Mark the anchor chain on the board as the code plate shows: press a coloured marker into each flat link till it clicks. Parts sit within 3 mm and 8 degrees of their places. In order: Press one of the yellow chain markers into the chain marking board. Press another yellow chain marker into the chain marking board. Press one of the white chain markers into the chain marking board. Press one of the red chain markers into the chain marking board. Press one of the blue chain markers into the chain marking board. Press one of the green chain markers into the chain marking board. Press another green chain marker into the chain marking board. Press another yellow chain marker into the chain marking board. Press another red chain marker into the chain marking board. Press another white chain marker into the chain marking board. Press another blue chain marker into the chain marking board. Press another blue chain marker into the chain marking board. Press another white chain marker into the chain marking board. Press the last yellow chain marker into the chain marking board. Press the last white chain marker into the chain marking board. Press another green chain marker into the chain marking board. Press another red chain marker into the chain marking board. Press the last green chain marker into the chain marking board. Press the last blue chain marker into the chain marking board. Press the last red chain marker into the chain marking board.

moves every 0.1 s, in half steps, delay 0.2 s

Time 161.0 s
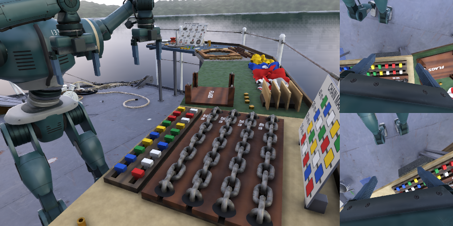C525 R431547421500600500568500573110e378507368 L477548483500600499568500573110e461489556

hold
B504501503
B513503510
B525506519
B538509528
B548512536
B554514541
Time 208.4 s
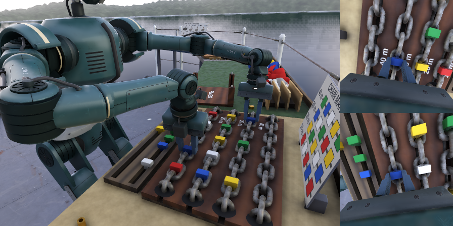C525 R513594387509598519590500457037e447536332 L572593433491598481409500542037e532536504

R500494500500500500513 L498494500500500500513
R500476502 L498476500
R495456509 L491456507
R482460531 L463458525
R473474554 L436474545
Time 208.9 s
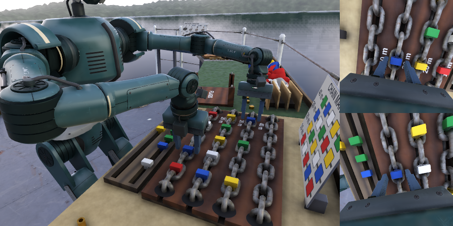C525 R512588388509598519591500458049e447534332 L571588434492598481409500542050e532533506

R469488567 L425488557
R467496567 L421496557
R465500569 L419500557
R465500569 L419502557
R467500567e532496524 L419502557
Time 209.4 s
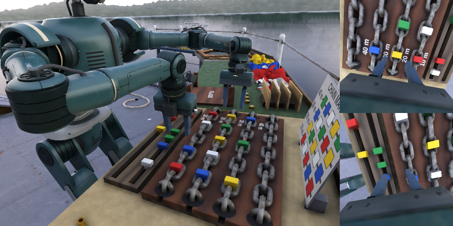C525 R503585406509598519590500457049e452533335 L550584447492598481409501542050e528531528

R467500567e534492526 L421502557
R465504567 L421506557
R466510565 L423512555
R475520550 L441520540
R484528530 L463526525e481502525
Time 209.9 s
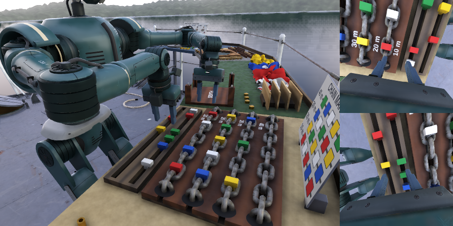C525 R493585424509598519590500457049e462532343 L528585463492598481409501542050e518532547

R494520513 L482520513e491500509
R499506504 Le498496502
hold
hold
R500520502 L500522500
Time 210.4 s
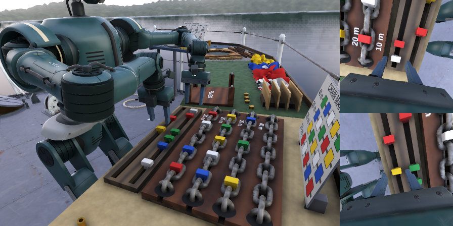C525 R491589429509598519590500457049e464535345 L523589466492598481409500542050e516531550

R498540502 L500542500
R500542502 L502540500
R500530502500500498466 L502530500500500500466
R498518500 L500518500
R500508500 L500510500
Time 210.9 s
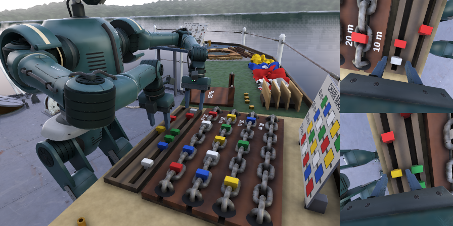C525 R491597429509598519591500457049e464539346 L524597466491598481409500542045e516534550

hold
R500502500
hold
R500496500 L500496500
R500474500 L500474500
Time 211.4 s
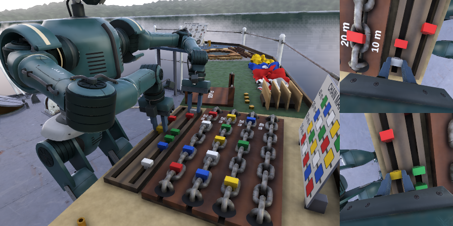C525 R491598429509598519591499457028e464540346 L523598466491598481409500542029e516534550

R501448496 L502448498
R517434479 L508434485
R535434463 L516434470
R553456444 L524456454
R565482433 L529482444
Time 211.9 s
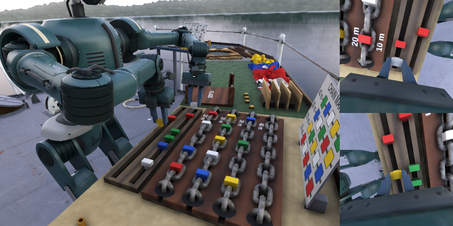C525 R494587426509598519591500458028e462533344 L525586464492598481409500542029e518531547

R571496428 L532496439
R571500426e484494486 L532500439
R569502426 L530500439
R569502426 L530502439
R569502428 L532502439
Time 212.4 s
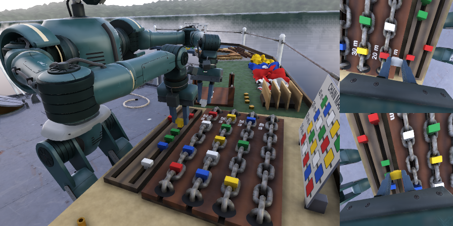C525 R514582405509598519591500458028e458531339 L534582446491598481409500542029e527530531

R571502428 L532500439
R571502426 L532500441
R569500426 L532500441
R569500428 L530500439
R569502430 L530500441
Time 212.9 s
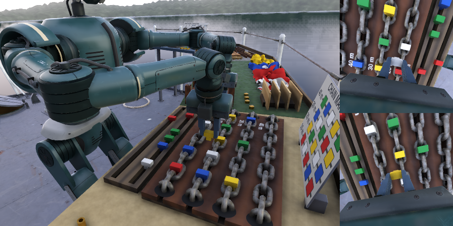C525 R534582385509598519591500457028e460532342 L543582430491598481409500542029e532531513

R557504442 L526504452
R541506458 L517508465
R521504479 L508508483
R507500495
hold
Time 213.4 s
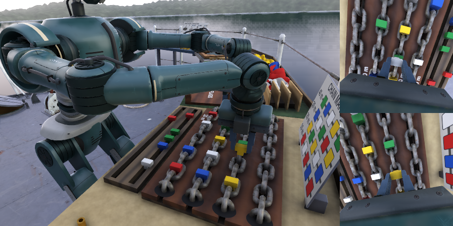C525 R547583372509598519590500457028e467532349 L549583419491598481409500542029e533532501

hold
hold
B509500500
B523500500
B534500500
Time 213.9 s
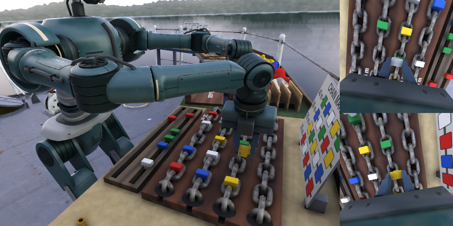C525 R549582371510598519590499457028e468532349 L551583418492598481409501542029e534532500

L506504497 B534500500
R500502500500498502500 B522500500
hold
hold
hold
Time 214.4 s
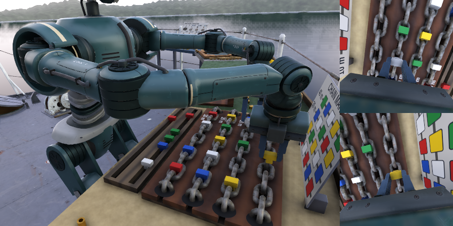C525 R561584365508598519591501458028e481532344 L563584412491598481409500542029e546532495

hold
hold
hold
R500520500 L500520500
R500540500 L502540500
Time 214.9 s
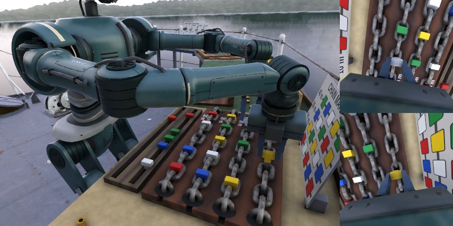C525 R560583365508598519591500458028e480532344 L562583413491598481409500542029e545532495

R500542500 L502542500
R502528500 L500530500
R500520500 L500520500
R500516498 L500516500
R500520498 L500518500
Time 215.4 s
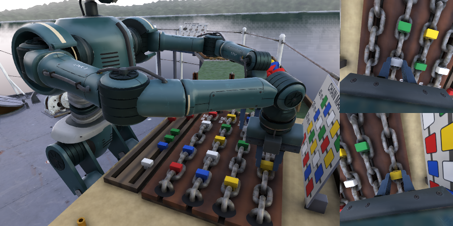C525 R560592365509598519591500458028e480536344 L562592413491598481409500542029e545536495

R500528500 L500526500
R500540500 L500536500
R500548500 L500544500
R498550500 L500546500
R498550500
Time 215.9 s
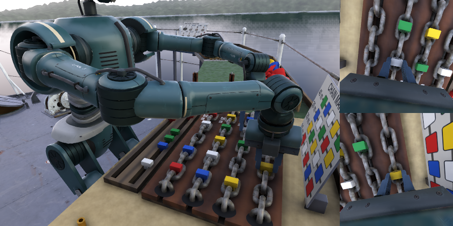C525 R560593365511598519591498458028e481537345 L562593413492598479409502542029e545537495

hold
hold
R498526500 L498524500
R498506500501500506510 L498506500505500503510
R498502500501500504508 L498502500502500502508
hold
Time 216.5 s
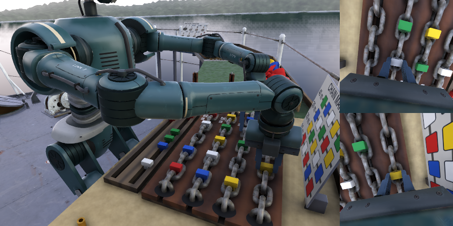C525 R560593365509598519591500458031e480537344 L562593413491598481409500542033e545537495

L500496502
R498492500500500500513 L500492500500500500513
R494472501 L496472501
R482452502 L486452502
R447456511 L459458508
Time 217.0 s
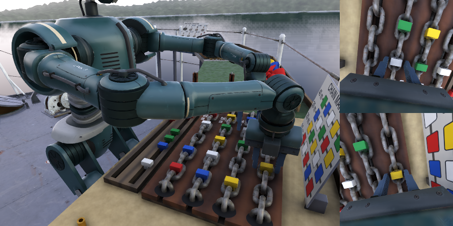C525 R559591365508598519591500458049e480535343 L562591413491598481409500542050e545535495

R412476518 L433476513
R398490520 L421490515
R394496521 L419498515
R392500521 L418502517
R392502521 L420502517
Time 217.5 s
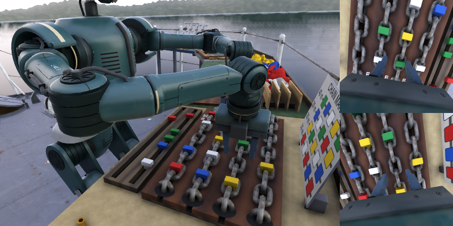C525 R534584370509598519591500458049e463533328 L542584416492598481409501542050e545533501

R394502523 L419500515
R394502523 L419500515e500494502
R394502523 L419502515
R394502521e431492481 L419500515
R394504521 L419504515
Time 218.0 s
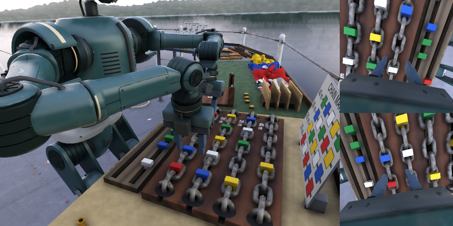C525 R505584375509598519591500458049e443533318 L519584420492598481409500542050e545532503

R398508522 L423508515
R422520517 L439518510
R451530511 L460526505
R476522505 L482520502
R492508501
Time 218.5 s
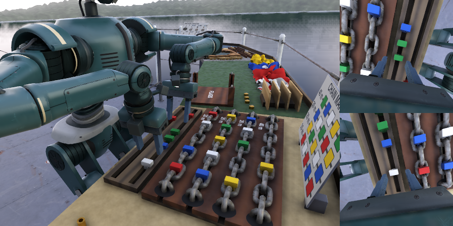C525 R484589379509598519591500458049e426533315 L503588423491598481409500542050e545535498

hold
hold
R500520500 L500522500
R500540502 L500540502
R500540502 L500540500
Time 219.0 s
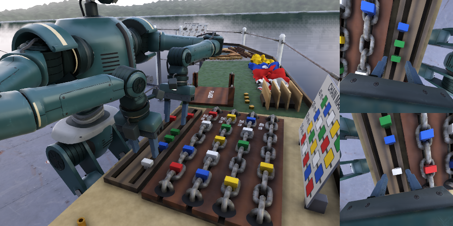C525 R484591379508598519591500458049e425534315 L503591423491598481409500542050e545537498

R500530500500500500466 L500530500500500500466
R500518498 L498518500
R500508500 L500508500
L500504500
R500502500
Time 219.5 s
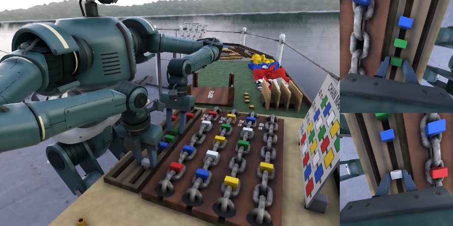C525 R484598379508598519591501458029e426537315 L503598423491598481409500542029e544541498

hold
R500496500 L500496500
R500472500 L500472500e504478501
R504444499 L506444499e504464501
R530432500 L531432502e504456518
R563438504498500500500 L561436502
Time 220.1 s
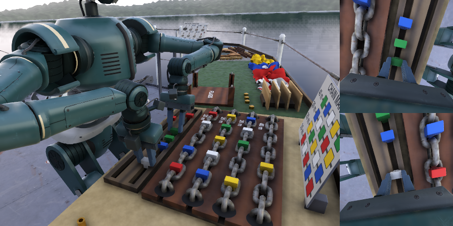C525 R484594379508598519591501458028e426535315 L503593423491598481409500542029e545536499

R590460506e584482511 L587460500
R602484506 L599484501
R607496504 L605496500
R607500504 L607500500
R608502505502500498500 L605502502
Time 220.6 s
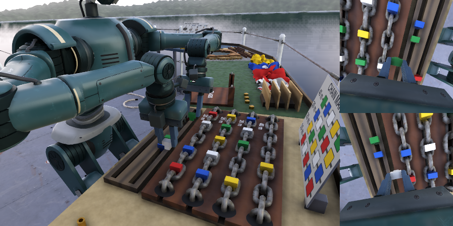C525 R508582381508598518591501458028e447531319 L527582423491598481409500542029e545531508

R610502507 L605502502
R610502505 L605500502e501492494
R610504505 L605500500
R610504505 L605500500
R607504504 L605502502
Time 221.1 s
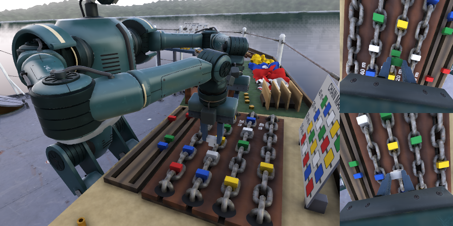C525 R535582383508598519591501458028e469532332 L553582424491598481409500542029e544531508

R607504503 L603502502
R605506504 L599504499
R585512503 L581512499
R563518502 L559518500
R534516499 L532514500
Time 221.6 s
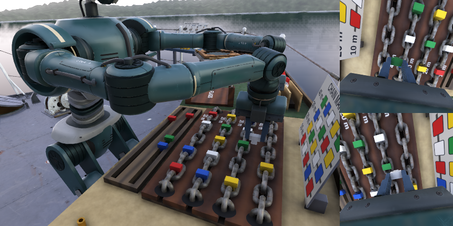C525 R565583385508598519591501458028e488532354 L583583425491598481409499542029e545532497

R512508498
hold
hold
hold
hold
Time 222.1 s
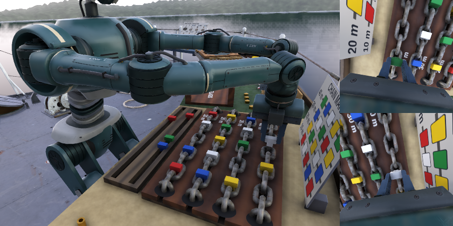C525 R570585385509598519591500458028e491532360 L587585425491598481409500542029e545532495

R498516498 L502514500
R498530498 L502530500
R498532500 L500534500
R500526500 L500526500
R500520500 L500520500
R500518500 L500518500
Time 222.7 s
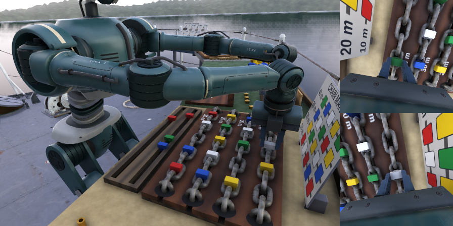C525 R569591385509598519591500458028e490536360 L588591425491598481409500542029e545535494

R500520500 L500520502
R500530500 L500530502
R500542500 L500540502
R498550500 L500550502
R498552500 L500552502
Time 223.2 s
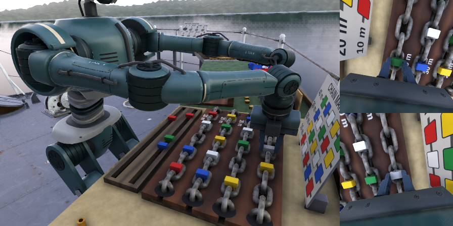C525 R569592385510598519591499458028e490537361 L588592425492598479409502542029e545536494

hold
hold
R498528500 L500526502
R498506500499500508510 L500506502505500503510
R498502500501500506508 L498502502504500501508
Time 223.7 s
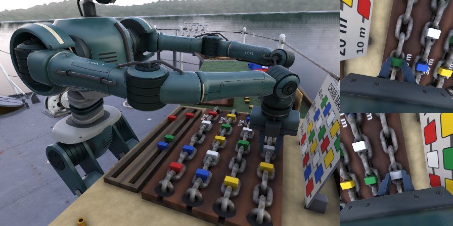C525 R569592385511598519591498458028e490537360 L588593425492598480409502542029e545536494

L500496500500500500500
L500494500
R500494500500500500513 L500494500500500500513
R494474503 L494474501
R485454506 L485454506
